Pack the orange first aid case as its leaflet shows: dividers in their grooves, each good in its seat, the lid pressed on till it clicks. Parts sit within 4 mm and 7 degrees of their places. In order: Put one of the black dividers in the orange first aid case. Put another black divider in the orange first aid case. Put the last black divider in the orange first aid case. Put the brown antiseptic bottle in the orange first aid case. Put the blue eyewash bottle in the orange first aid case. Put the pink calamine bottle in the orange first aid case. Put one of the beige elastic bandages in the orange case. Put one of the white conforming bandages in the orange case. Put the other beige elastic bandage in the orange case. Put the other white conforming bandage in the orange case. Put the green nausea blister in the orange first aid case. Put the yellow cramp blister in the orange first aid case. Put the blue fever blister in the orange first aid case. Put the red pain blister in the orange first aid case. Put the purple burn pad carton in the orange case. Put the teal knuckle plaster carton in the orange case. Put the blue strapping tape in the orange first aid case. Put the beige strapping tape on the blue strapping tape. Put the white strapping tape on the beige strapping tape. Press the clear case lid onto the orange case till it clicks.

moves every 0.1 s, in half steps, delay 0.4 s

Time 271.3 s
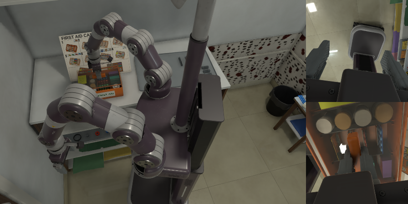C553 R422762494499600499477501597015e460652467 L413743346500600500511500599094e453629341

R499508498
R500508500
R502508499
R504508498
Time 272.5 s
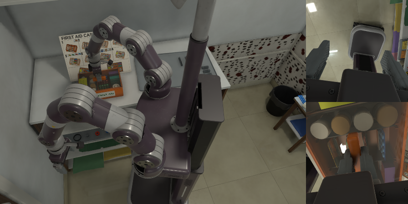C553 R422768494499600500477500597015e458657468 L413743346499600500511500599094e453629341

R502504499
hold
hold
R502498499500500500500
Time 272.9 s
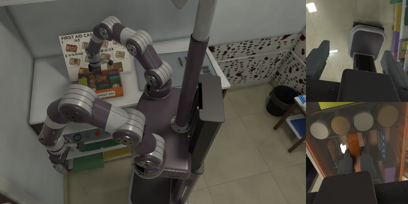C553 R422769494499600500477500597015e457658468 L413743346499600500511500599094e453629341

hold
hold
hold
R502498499500500500519
hold
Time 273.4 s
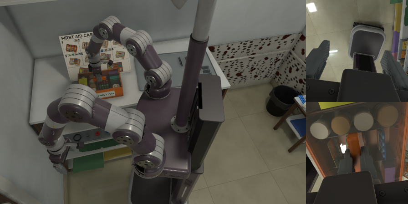C553 R422769494499600500477500597015e458657468 L413743346500600500511500599094e453629341

hold
hold
hold
hold
hold
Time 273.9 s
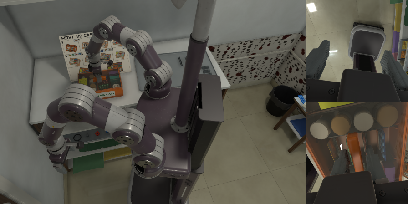C553 R422768494499600500477500597034e458657468 L413743346499600500511500599094e453629341

R502474499498500501500
R502446499
R502422499
R501412497
R501424497
R501446497499500498500
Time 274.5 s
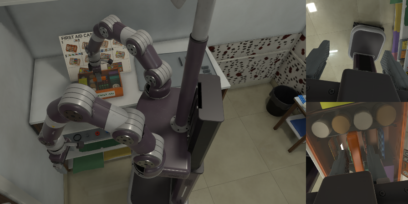C553 R422765494499600499477501597034e458656468 L413743347500600500511500599094e453629341

R500470500
hold
hold
hold
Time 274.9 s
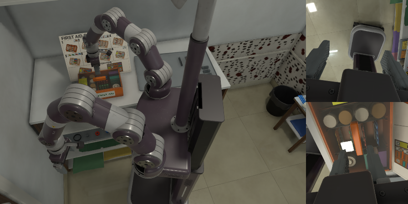C553 R422750494499600499477500597034e463645465 L413743346500600500511500599094e453629341

hold
hold
hold
hold
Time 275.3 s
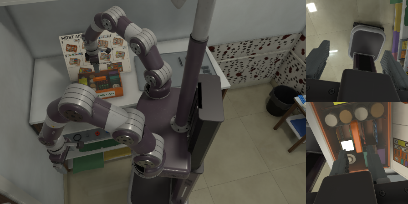C553 R422747494500600499477501597034e464643464 L413743346500600500511500599094e453629341

hold
hold
hold
hold
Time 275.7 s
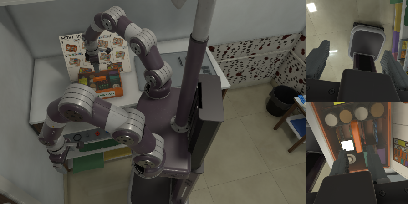C553 R422747494500600499477501597034e464643464 L413743346499600500511500599094e453629341

hold
hold
hold
hold
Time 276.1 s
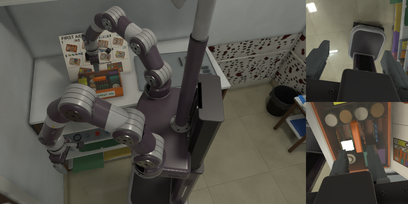C553 R422747494500600499477501597034e464643464 L413743346500600500511500599094e453629341

done
